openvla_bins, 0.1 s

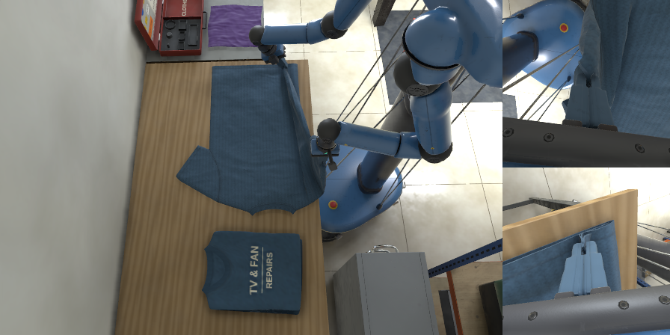R 145 -453 1788, 53 33 78, 85 -21 -48, 4. L 262 -30 1493, 7 39 92, -100 3 6, 3. Base. Camera 1499, -3 -39 -92

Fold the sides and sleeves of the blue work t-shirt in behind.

128 128 128 128 128 128 7 125 128 127 128 130 127 6 128 128 128
